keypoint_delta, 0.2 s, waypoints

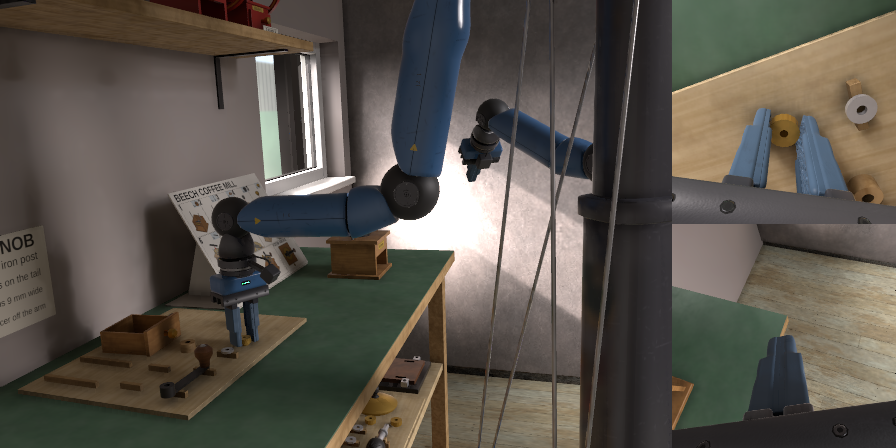R 351 180 1589, -8 71 70, 99 0 12, 0. L -193 395 1053, 0 100 0, -78 0 -63, 24. Base. Camera 1219, -1 18 98, 100 6 0

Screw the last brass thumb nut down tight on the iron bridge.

R500500500496500499505500500 L500500500519500515481500485 B500500500
